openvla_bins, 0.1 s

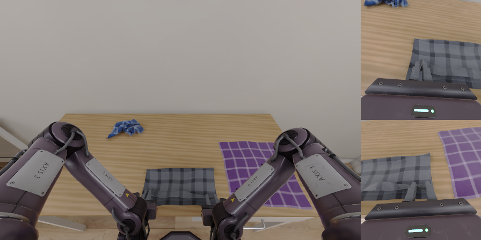R 136 347 600, -1 -9 100, 100 0 1, 24. L -148 334 613, -1 -9 100, 100 -1 1, 7. Base. Head 0 45. Camera 1533, 0 -70 -71

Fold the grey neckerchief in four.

128 128 128 128 128 128 56 128 128 128 128 128 128 49 128 128 128 128 128
